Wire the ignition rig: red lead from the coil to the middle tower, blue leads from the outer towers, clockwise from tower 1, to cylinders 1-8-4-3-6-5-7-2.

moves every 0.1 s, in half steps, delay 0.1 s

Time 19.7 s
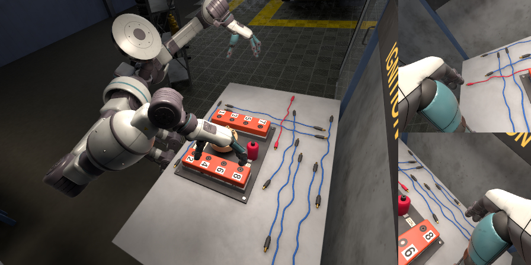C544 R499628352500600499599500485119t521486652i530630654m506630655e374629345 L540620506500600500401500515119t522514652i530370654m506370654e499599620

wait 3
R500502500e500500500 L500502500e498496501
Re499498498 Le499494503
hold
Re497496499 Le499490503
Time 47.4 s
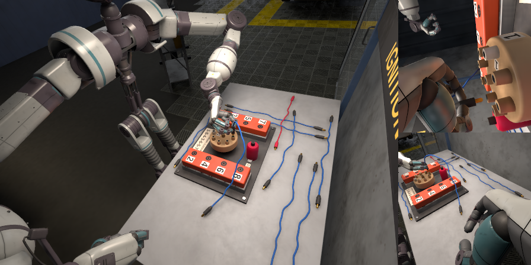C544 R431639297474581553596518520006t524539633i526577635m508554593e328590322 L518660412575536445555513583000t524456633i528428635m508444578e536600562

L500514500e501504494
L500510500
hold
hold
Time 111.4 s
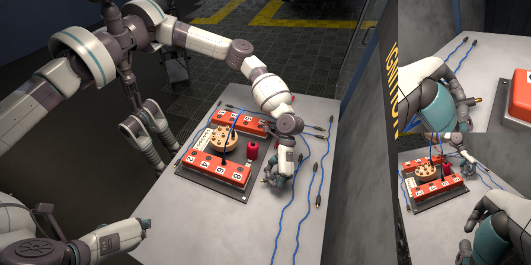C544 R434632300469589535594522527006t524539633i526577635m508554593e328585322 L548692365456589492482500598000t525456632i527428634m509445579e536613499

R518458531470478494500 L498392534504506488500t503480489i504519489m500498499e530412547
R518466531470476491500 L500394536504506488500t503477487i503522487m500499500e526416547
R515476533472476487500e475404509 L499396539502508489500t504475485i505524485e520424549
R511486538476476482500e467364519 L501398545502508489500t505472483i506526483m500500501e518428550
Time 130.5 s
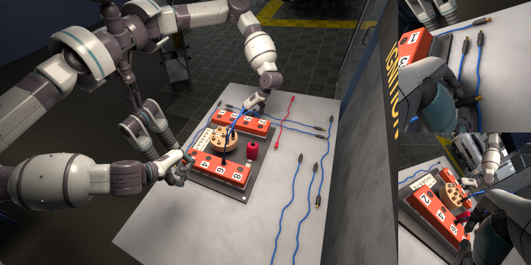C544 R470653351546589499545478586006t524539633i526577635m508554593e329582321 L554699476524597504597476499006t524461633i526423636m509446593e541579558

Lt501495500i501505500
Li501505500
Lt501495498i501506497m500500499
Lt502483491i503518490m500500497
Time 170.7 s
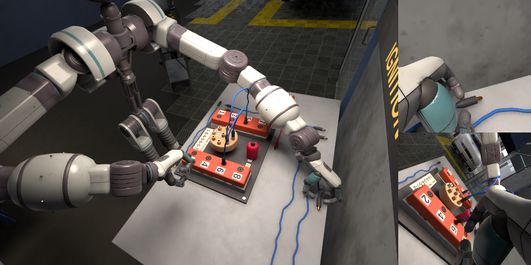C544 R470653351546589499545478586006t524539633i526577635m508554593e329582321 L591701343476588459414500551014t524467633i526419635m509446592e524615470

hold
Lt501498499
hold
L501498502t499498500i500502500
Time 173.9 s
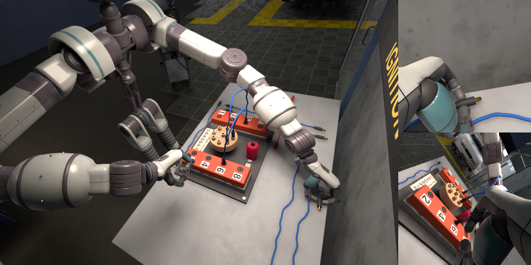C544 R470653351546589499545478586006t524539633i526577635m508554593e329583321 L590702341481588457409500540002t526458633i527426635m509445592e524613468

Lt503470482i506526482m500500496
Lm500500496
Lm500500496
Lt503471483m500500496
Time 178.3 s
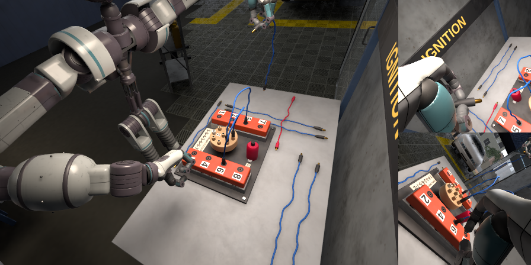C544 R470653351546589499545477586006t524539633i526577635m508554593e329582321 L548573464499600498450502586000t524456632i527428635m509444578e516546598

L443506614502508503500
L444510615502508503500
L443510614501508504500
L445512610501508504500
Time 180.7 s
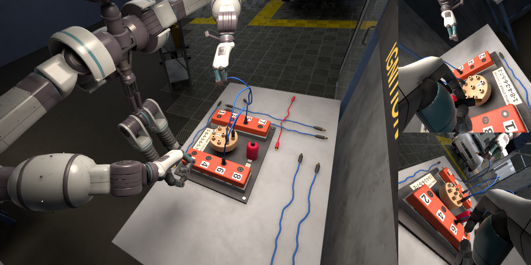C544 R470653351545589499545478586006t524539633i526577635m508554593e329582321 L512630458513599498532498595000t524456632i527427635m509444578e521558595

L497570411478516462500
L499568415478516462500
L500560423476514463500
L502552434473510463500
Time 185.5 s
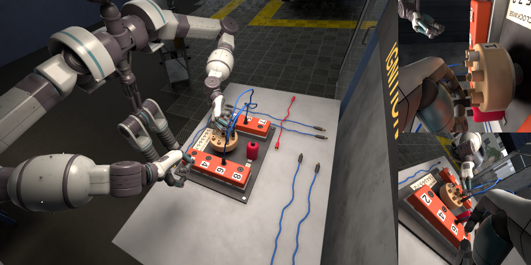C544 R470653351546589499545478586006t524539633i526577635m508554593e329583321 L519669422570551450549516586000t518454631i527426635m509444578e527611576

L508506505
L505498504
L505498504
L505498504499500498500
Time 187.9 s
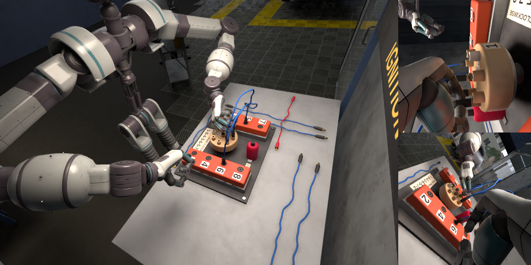C544 R470653351546589499545478586006t524539633i526577635m508554593e329582321 L519668422571551451549516586001t519455632i527424636m509444578e527611576

Lt501501500i500500499
Lt500504500i500499499
Li500499499
hold
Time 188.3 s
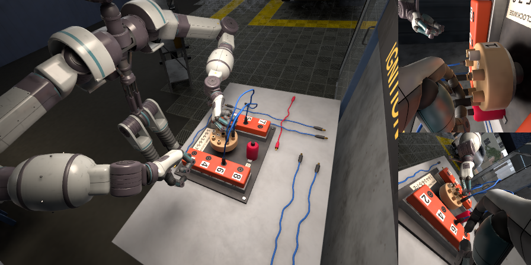C544 R470653351546589499545478586006t524539633i526577635m508554593e329582321 L519668422571551451549516586004t520458632i527422635m509444578e526611577

Lt500501500
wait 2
L498498504
L489492509
L482486516i500502500
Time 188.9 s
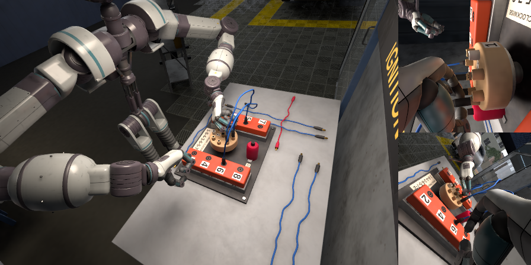C544 R470653351546589499545478586006t524539633i526577635m508554593e329582321 L519668423571551451549516586006t519459632i527421635m509444578e526611577

L480482525504500502500
L487482532510498508500
L502484539518498517500t502501501m500501504
L512488545526498521500t503501501m500502508
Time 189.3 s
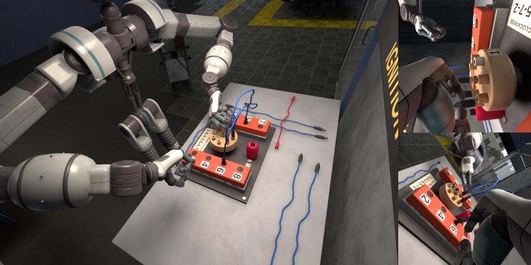C544 R470653351546589499545478586006t524539633i526577635m508554593e329582321 L516665428570554453548514587006t520459632i527423635m509444578e526607580

L521488546531498525500m500502509e518400512
L523490550530496528500t503501501m499501509e515396509
L524488549531494530500m499499507e512400504
L524492549531492530500e510406501
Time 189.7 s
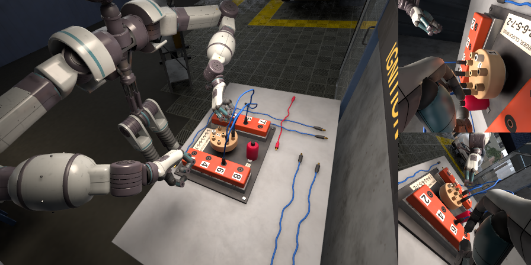C544 R470653351546589499545478586006t524539633i526577635m508554593e329582321 L519663438560572466545505589005t523460633i527423635m509447587e528589584

L526488547531492530500m500499503e507410496
L525492550531494530500e504416495
L525494550530496528500e500430500
L527498549526500526500e494458509
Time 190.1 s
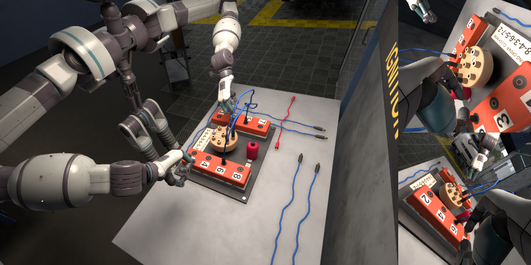C544 R470653351546589499545478586006t524539633i526577635m508554593e329582321 L523663449545588485541494591007t524461633i527423635m508446592e529571585

L528502551521504525500e489476517
L528508554517510522500e488484518
L529512555516516521500
L531512556514522517500
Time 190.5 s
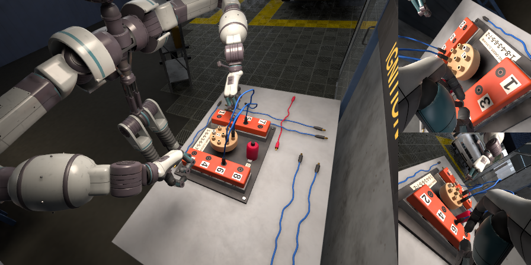C544 R470653351545589499545478586006t524539633i526577635m508554593e329583321 L528664461530595498545488588007t524461633i527423635m508446593e527565588

L528520558511528517500
L528522558507532515500
L530522557504536514500
L531526559504538514500
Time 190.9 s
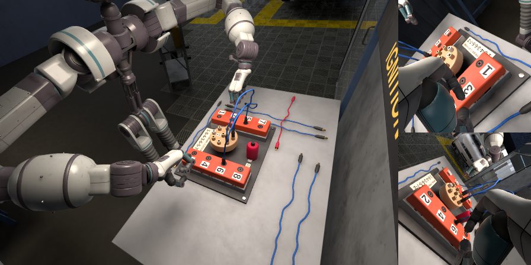C544 R470653351546589499545478586006t524539633i526577635m508554593e329582321 L533667472519598500563489577007t524461633i527423635m508446593e524567593

L531526556507538515500e508510487
L533528550509538513500e517506475
L533532543510538512500e523506466
L533538540510538512500e528510458
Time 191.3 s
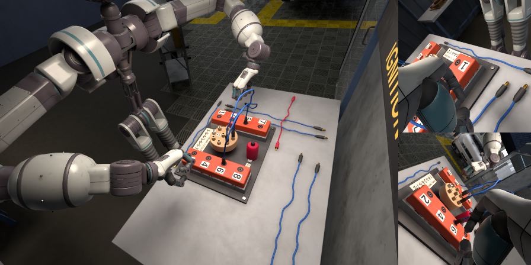C544 R470653351546589499545478586006t524539633i526577635m508554593e329582321 L539672484509600499582494557007t524461633i527423635m508446593e525570592

L535538535511538510500
L536542529511536510500
L534550523512534507500
L527554516510528505500
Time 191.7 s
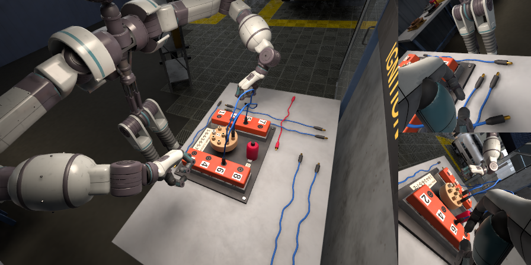C544 R470653351545589499545478586006t524539633i526577635m508554593e329582321 L545679492501600503594498533007t524461633i527423635m508446593e530573583

L520552509509520503500e524516449
L512540504506512501500e518510462
L504520502503506501500
L499506503
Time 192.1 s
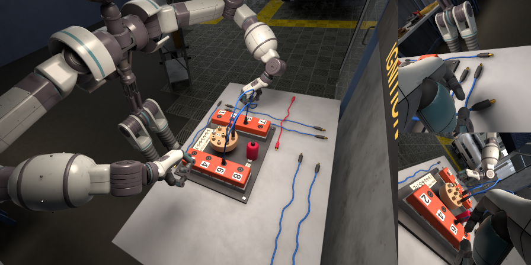C544 R470653351545589499545478586006t524539633i526577635m508554593e329582321 L550689494498600508598500518007t524461633i527423635m508446593e535576573

hold
L500500500
L498506504
L495514515502502499500
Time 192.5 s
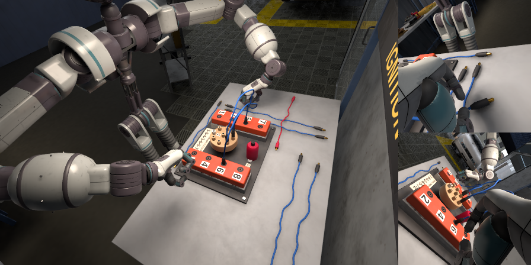C544 R470653351546589499545478586006t524539633i526577635m508554593e329582321 L550690495498600509598500517007t524461633i527423635m508446593e535576572

L494522523503502501500
L491528527503500501500
L493530522503500501500
L495528510
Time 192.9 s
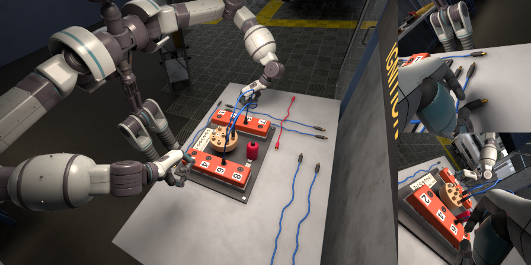C544 R470653351546589499545478586006t524539633i526577635m508554593e329582321 L548694498498599510599500517007t524461633i527423635m508446593e535578574

L500524500
L502518496502500499500
L502512496
L501506497
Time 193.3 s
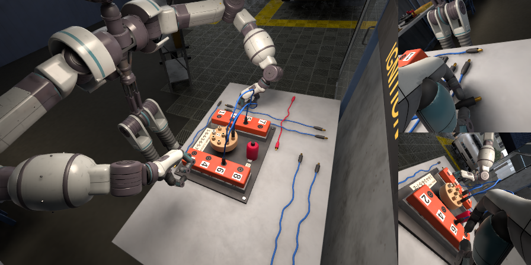C544 R470653351546589499545478586006t524539633i526577635m508554593e329582321 L548699500498599511599500516007t524461633i527423635m508446593e535581573

hold
hold
hold
Lt500496500i500503500
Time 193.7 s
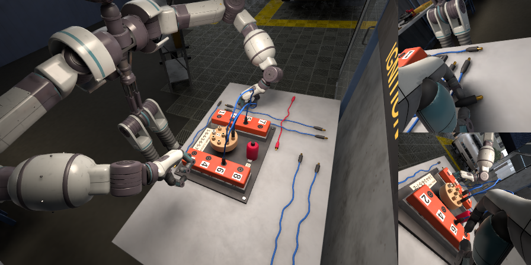C544 R470653351546589499545478586006t524539633i526577635m508554593e329582321 L548700499498599511599500516007t524461633i527423635m508446593e535581572

Lt500495500i500505500
Lt500495500
Lt501496498i501504498
Lt502485491i503515491m500500497
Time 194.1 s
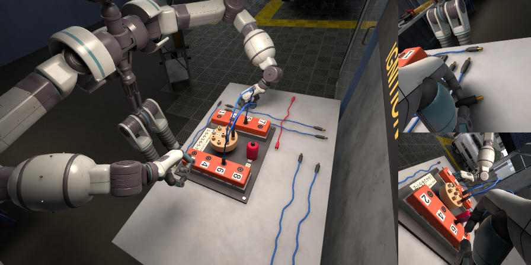C544 R470653351546589499545478586006t524539633i526577635m508554593e329582321 L548700499498599511599500516002t524458634i526425636m508446593e535581572

Lt504475485i505524484m500501496
Lt504471482i506527481
Lt505472484i506527483m500500496
Lm500500496
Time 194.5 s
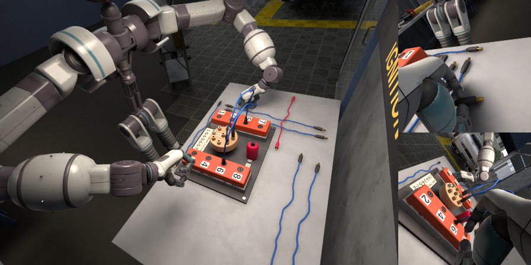C544 R470653351546589499545478586006t524539633i526577635m508554593e329582321 L548700499498599511599500516000t523455631i527427634m508446589e535581572

Lm500500496
Lt506473484i506527482m500500496
L500492500
L498480501m500500496e499484506
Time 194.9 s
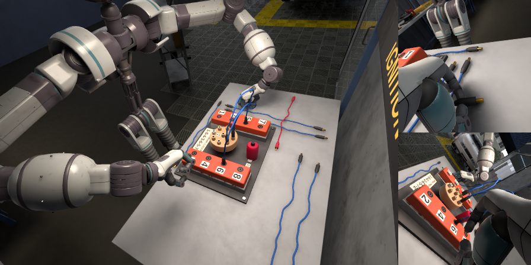C544 R470653351546589499545478586006t524539633i526577635m508554593e329582321 L548700499498599511599500516000t522455631i527427635m508446584e535581572

L493466497497498499500e494478516
L483456492494494499500m500499497e486478530
L469452485488488496500e477480549
L450456475482480495500e468484564
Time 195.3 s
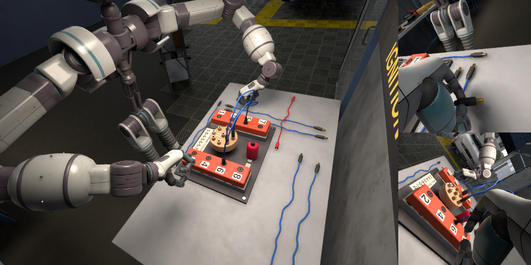C544 R470653351546589499545478586006t524539633i526577635m508554593e329582321 L546692498499600509598499519000t522455631i527427635m509445580e534578576

L437458469478474493500m500499499e458488575
L429460468477472491500e453492578
L428458466475472487500e449492579
L427460464475470487500
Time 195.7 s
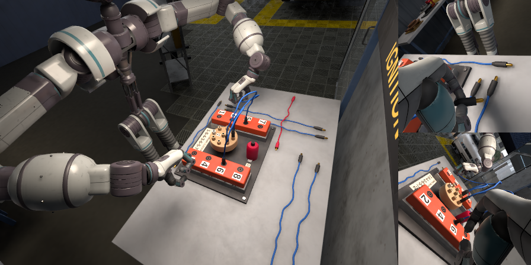C544 R470653351546589499545478586006t524539633i526577635m508554593e329582321 L533684491506600495593497537000t522455631i527427635m508444579e526575589

L431460464477470486500
L437464465479472485500
L446468464477472484500
L453470461477472484500
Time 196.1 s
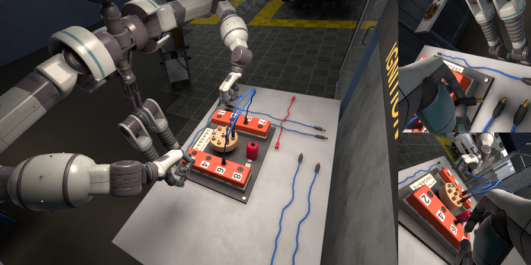C544 R470653351546589499545478586006t524539633i526577635m508554593e329582321 L520676483519597483583494556000t522455631i527427635m508444579e516574603

L463474462477474484500
L473478463479476483500
L485482462476476482500e487502513
L494486461475478480500e491510508
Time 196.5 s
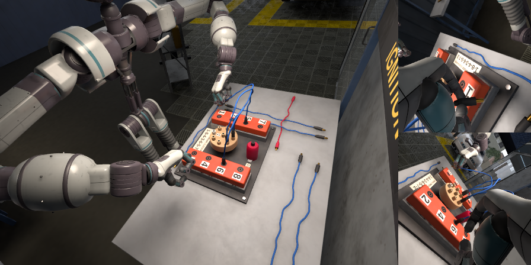C544 R470653351546589499545478586006t524539633i526577635m508554593e329582321 L514670475535590474570494572000t522455631i527427635m508444579e510575609

L500490464474482481500e488524510
L505492468475486483500e486532511
L509494470476488485500
L510494472477490484500
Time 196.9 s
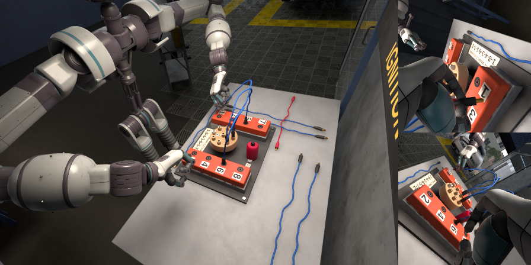C544 R470653351546589499545478586006t524539633i526577635m508554593e329582321 L515667467549580465559499581000t522455631i527427635m508444579e509579610

L511496474477492484500
L513496475477492484500
L513496475476492485500e493536500
L513496475475492483500e496534498
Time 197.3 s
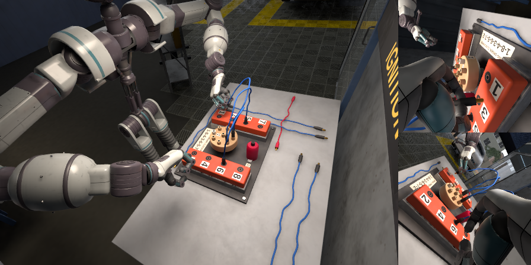C544 R470653351546589499545478586006t524539633i526577635m508554593e329582321 L517666461559568457554506584000t522455631i527427635m508444579e507586611

L514498474476492482500e497540495
L513498472475492480500e496550491
L512496471474490481500
L510496472477490484500
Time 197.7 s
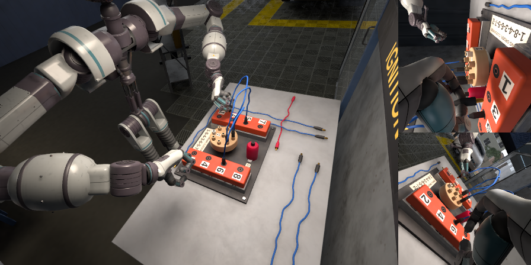C544 R470653351545589499545478586006t524539633i526577635m508554593e329582321 L520664455569552450550514585000t522455631i527427635m508444579e507594610

L509496477482492488500
L504500488490496492500
L501502497
hold
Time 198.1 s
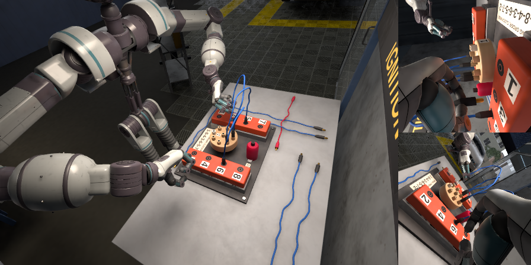C544 R470653351546589499545478586006t524539633i526577635m508554593e329582321 L522663451575542449547520586000t522455631i527427635m508444579e507602608

hold
L499506496498500501500
L501514490498502504500
L501520490499502506500
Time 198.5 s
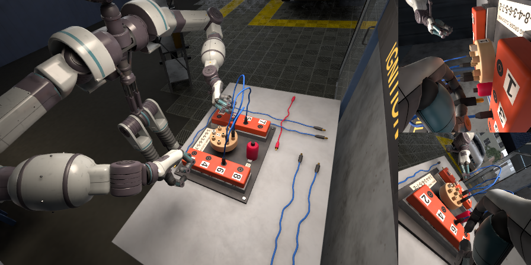C544 R470653351546589499545478586006t524539633i526577635m508554593e329582321 L522664451575542448547521586000t522455631i527427635m508444579e506603607

L500524493499500506500
L499524496
L499522498
L500516500
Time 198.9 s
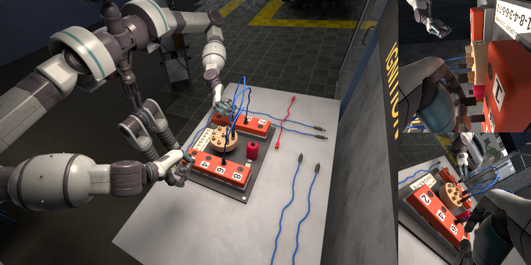C544 R470653351545589499545478586006t524539633i526577635m508554593e329582321 L522669449573544448547523585000t522455631i527427635m508444579e507606606

L501510502
hold
L500502500
hold
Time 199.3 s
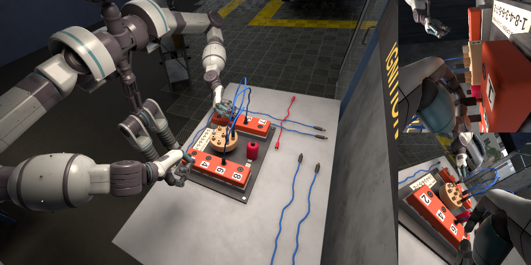C544 R470653351546589499545478586006t524539633i526577635m508554593e329582321 L522670449573544448547523585000t522455631i527427635m508444579e507607605

hold
L501504502
L501508502498500501500
L501510502
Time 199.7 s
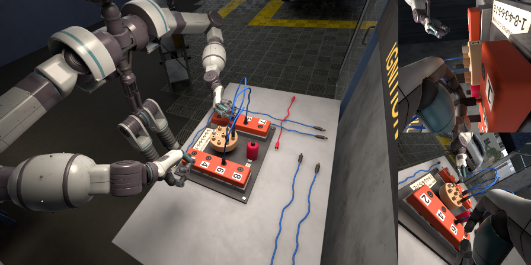C544 R470653351546589499545478586006t524539633i526577635m508554593e329582321 L522671449573544448547523585000t522455631i527427635m508444579e507607605

L501512502497500502500
L503516501
L504518502498500501500
L504516502
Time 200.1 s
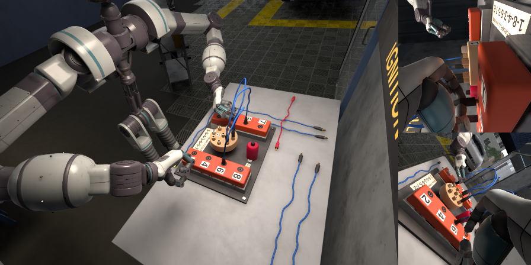C544 R470653351546589499545478586006t524539633i526577635m508554593e329583321 L522672449573544447547525585000t521454631i527427635m508444579e506609606

L502520503
L502524503
L502526503
L504524502
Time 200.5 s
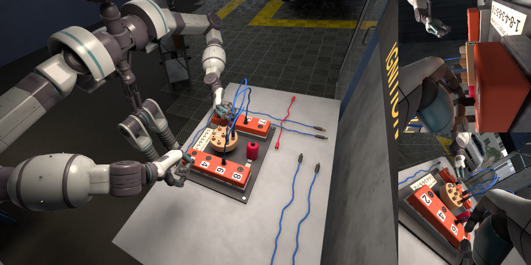C544 R470653351545589499545478586006t524539633i526577635m508554593e329583321 L522674450572544447547526585000t519453630i527426635m508444579e505610606

L505522504
L505522504
L505522504t510476487
hold
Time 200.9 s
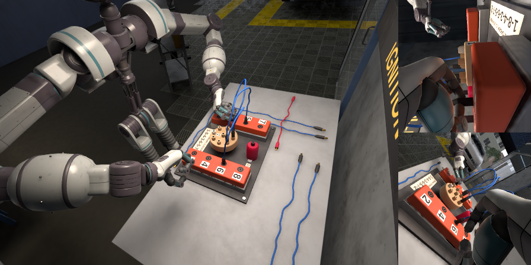C544 R470653351546589499545478586006t524539633i526577635m508554593e329583321 L522675449572544447547526585000t518453629i527426635m508444579e505610605

hold
L505518504
L505508504
L505498504
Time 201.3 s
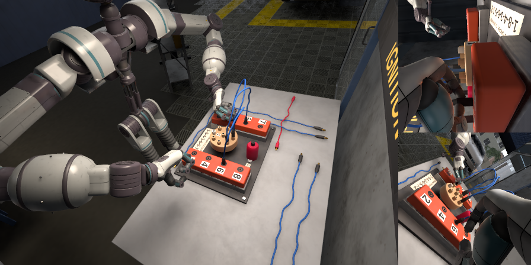C544 R470653351546589499545478586006t524539633i526577635m508554593e329583321 L522675449572544447546526585000t517453629i527426635m508444579e505610605

L505496504
hold
hold
hold
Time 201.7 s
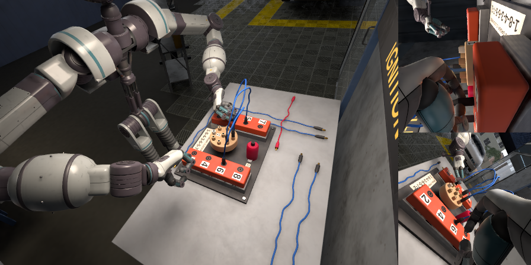C544 R470653351546589499545478586006t524539633i526577635m508554593e329582321 L522674449572544447547525585000t519453630i527426635m508444579e505610606

L501500502500500500500
hold
hold
L501500502
L500500500
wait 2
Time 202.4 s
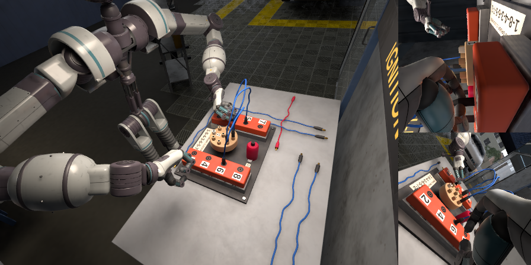C544 R470653351546589499545478586006t524539633i526577635m508554593e329582321 L522674449573544447546526585000t519453630i527426635m508444579e505610605

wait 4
L500500500
hold
Lt505486493i503517491
L502500503t500499499i500502499
Lt500501500i501500500
Li501500500
L504502502t501500500i500500499
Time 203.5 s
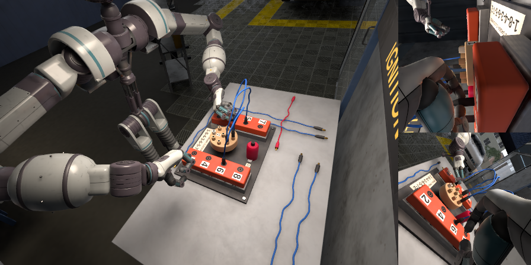C544 R470653351546589499545478586006t524539633i526577635m508554593e329582321 L522674450573544447547525585001t519455630i527425636m508444579e505610606

Lt500501500
Lt500502500i499499499
Lt500503500
Lt500501500
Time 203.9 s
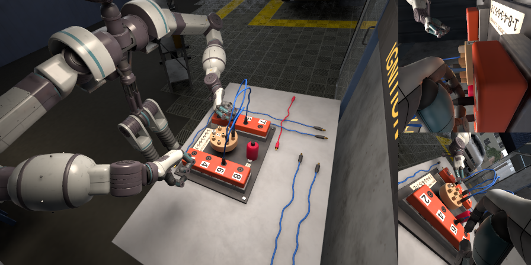C544 R470653351546589499545478586006t524539633i526577635m508554593e329582321 L522674450573544447547525585003t519457630i526423635m508444579e505610606

hold
L496498505
L488494510i500502499
L482490516i501502499
